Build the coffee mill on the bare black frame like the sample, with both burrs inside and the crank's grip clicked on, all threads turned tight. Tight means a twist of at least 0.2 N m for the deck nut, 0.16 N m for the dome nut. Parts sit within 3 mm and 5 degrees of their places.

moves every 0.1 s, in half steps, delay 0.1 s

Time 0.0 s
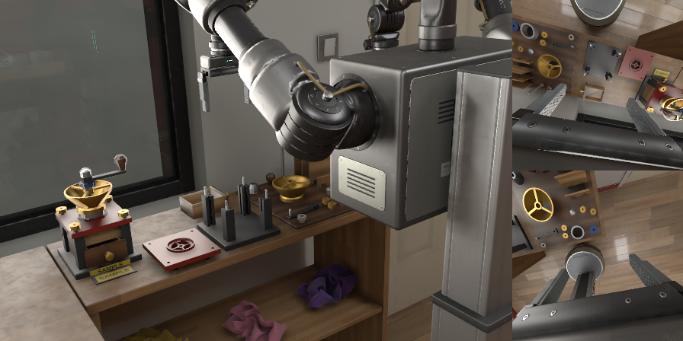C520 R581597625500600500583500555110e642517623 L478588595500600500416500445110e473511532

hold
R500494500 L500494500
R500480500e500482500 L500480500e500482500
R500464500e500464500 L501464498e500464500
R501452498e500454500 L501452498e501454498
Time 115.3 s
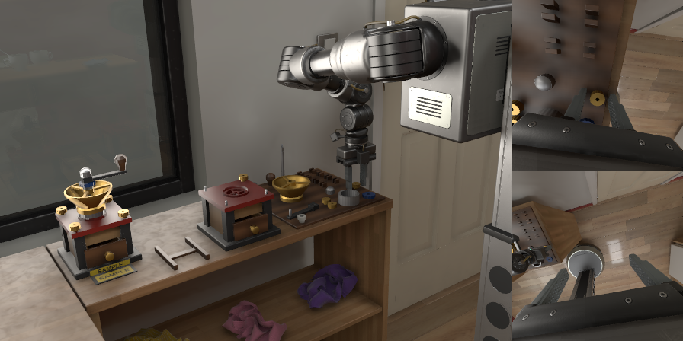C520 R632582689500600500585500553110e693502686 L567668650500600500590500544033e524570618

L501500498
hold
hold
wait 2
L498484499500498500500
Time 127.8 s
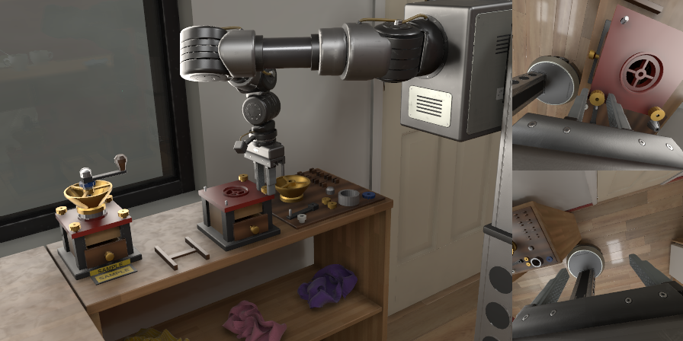C520 R632582689500600500585500553110e693502686 L500642583500600500433500574034e473546536

L500500500498386499500
L500498500498394499500
L500498500500434500500
L500500500500476500500
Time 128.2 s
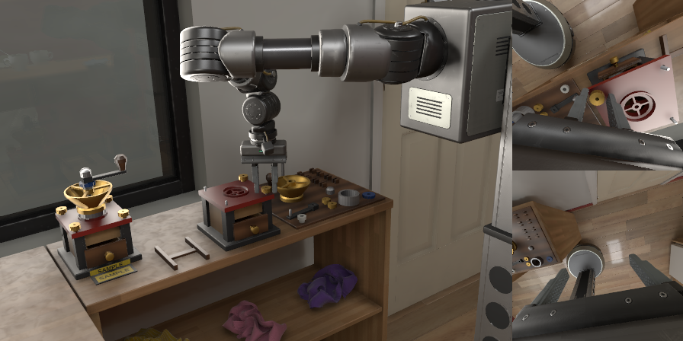C520 R632582689500600500585500553110e693503686 L500641583500600500400500502034e473546536

hold
L500500500500500500466
hold
hold
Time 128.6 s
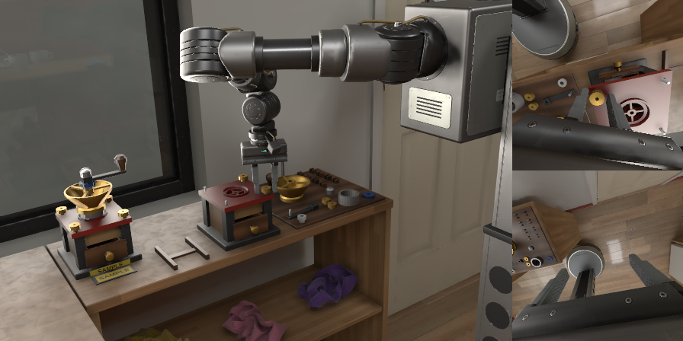C520 R632582689500600500585500553110e693502686 L499642583500600500400500491034e473546536

hold
hold
hold
L500500500500546500500
L500500500502592501500e500494500
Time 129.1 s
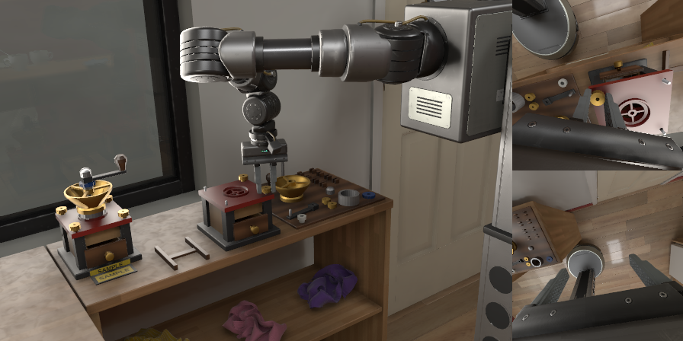C520 R632582689500600500585500553110e693503686 L500642583500600500400500491024e473546536

L500500500502612501500
L500500500500614500500
L500500500500614500500
L500500500502614501500e500494500
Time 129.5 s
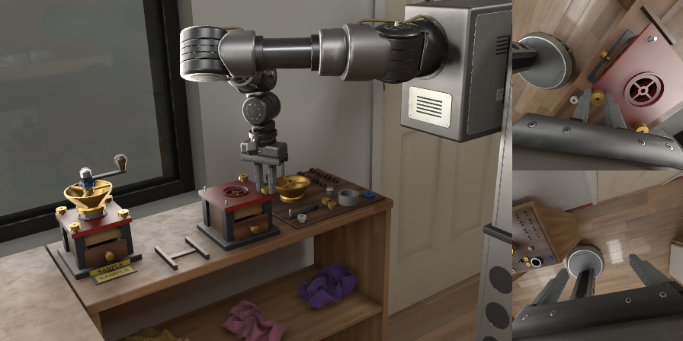C520 R632582689500600500585500553110e693502686 L500642583501600500421500561024e473546536

L500500500502614501500
L500500500502614501500
L500500500502612501500
L500500500502614501500
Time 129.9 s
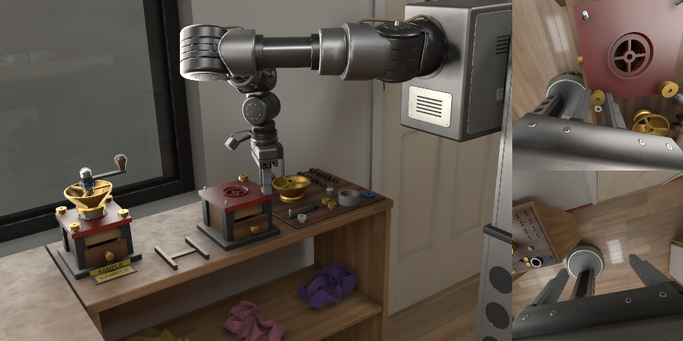C520 R632582689500600500585500553110e693502686 L500642583501600500491500600024e473545536

L500500500502612501500e500496500
L500500500502614501500
L500500500502614501500
L500500500500614500500e500500500
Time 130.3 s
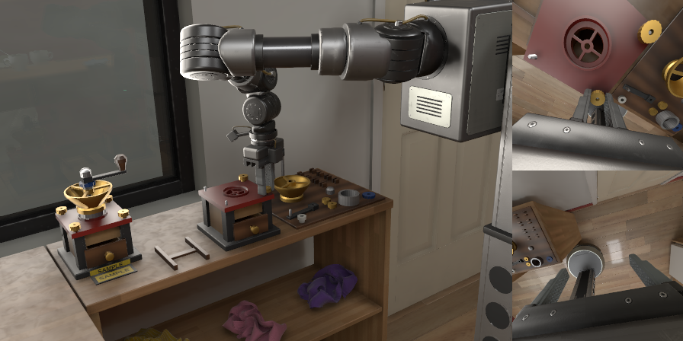C520 R632582689500600500585500553110e693502686 L500642583500600500568500573024e473545537

L500500500501614498500
L500500500501614498500e501498498
L500500500500612500500
L500500500500614500500e498494499
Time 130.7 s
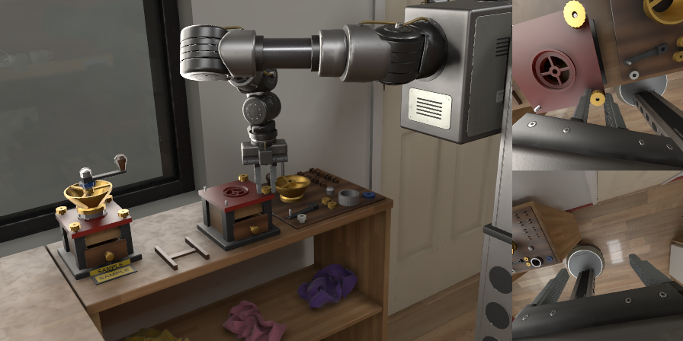C520 R632582689500600500585500553110e693503685 L500642583500600500600500499024e473545537

L500500500501614498500
L500500500500614500500
L500500500502614501500e500494500
L500500500500614500500
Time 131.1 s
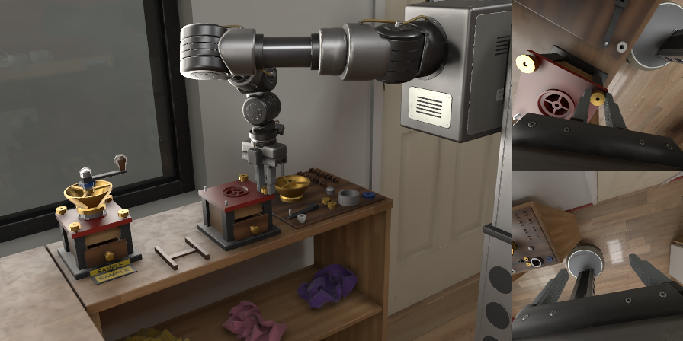C520 R632582689500600500585500553110e693502686 L500642583500600500566500425024e473545537

L500500500500614500500
L500500500500606500510
L500500500500568500500
hold
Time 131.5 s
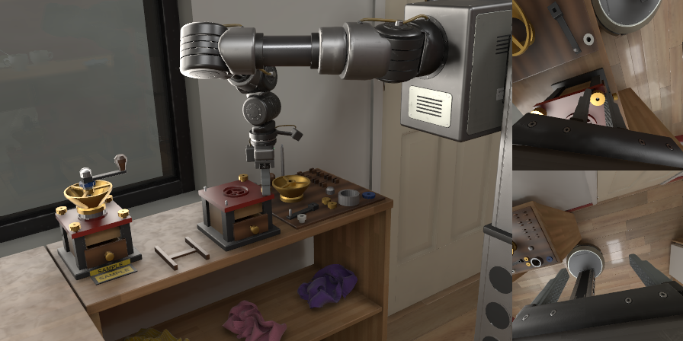C520 R632582689500600500585500553110e693502686 L500642583500600500491500400024e473544537

hold
hold
hold
L500500500500454500500
L500500500500408500500e499496497
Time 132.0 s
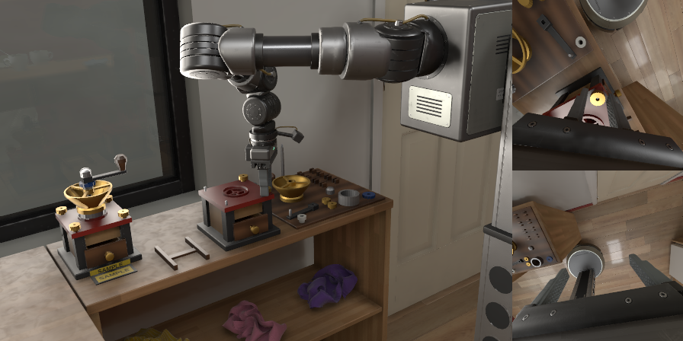C520 R632582689500600500585500553110e693502686 L500642583500600500480500402034e473544537

L500500500500388500500
L500498500500388500500
L501500498500386500500
L500500500500386500500e500498500
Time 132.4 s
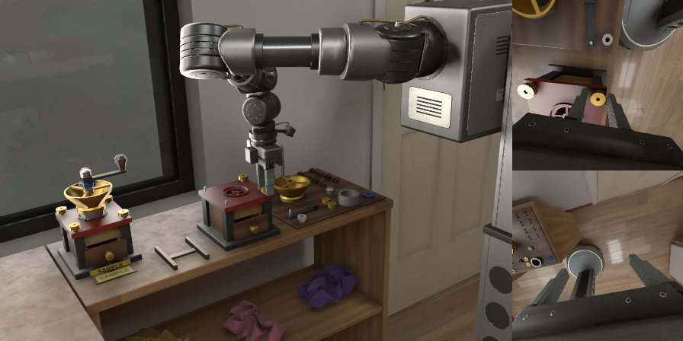C520 R632582689500600500585500553110e693502686 L500642583500600500551500414034e473545537

L500500500500386500500
L500500500500386500500
L500500500500388500500
L500500500500386500500e500500500
